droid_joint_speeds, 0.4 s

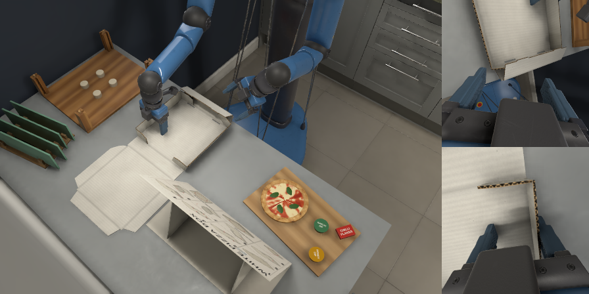R joints -14 30 63 -3 -91 13, 603 -97 17, 5 -4 -100, 1 -100 4, 66. L joints 5 -7 125 36 -102 -10, 419 118 130, 24 -55 -80, -37 -81 45, 94. Torso joints 712. Base. Camera 1082 635 1109, -42 -37 -83, -64 76 -1

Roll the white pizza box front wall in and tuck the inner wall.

[0.00, 0.00, 0.00, 0.00, 0.00, 0.00, 0.30, -0.15, -0.25, -0.14, -0.29, 0.59, -0.55, 0.00, 0.000, 0.000, 0.000, 0.000]
